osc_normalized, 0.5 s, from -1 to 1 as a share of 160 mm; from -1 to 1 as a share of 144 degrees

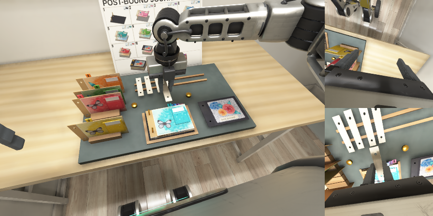R 448 -124 878, 0 0 -100, -6 -100 0, 21. L 280 270 1000, 0 0 -100, 0 100 0, 110. Base. Head -15 54. Camera 110 -19 1251, 56 -15 -81, -26 -96 0

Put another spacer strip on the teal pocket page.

[-0.490, 0.417, -0.043, 0.000, 0.000, 0.000, 1.00, 0.000, 0.000, 0.000, 0.000, 0.000, 0.000, -1.00, 0.000, 0.000, 0.000, 0.000, 0.000]
